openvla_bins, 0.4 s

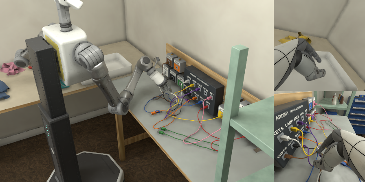R 206 -16 1938, 53 61 59, 36 47 -81, 13, tips 15 30 134, 16 72 136, 7 47 80, -11 44 71. L -323 -283 2306, 84 26 47, 31 48 -82, 13, tips 15 -30 134, 16 -71 135, 7 -47 80, -11 -43 71. Base. Camera 1916, -4 -86 -52

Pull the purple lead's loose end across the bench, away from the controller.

138 154 142 129 130 130 33 128 128 128 128 128 128 128 128 128 128 128 128 128 128 128 128 128 128 32 128 128 128 128 128 128 128 128 128 128 128 128 128 128 128
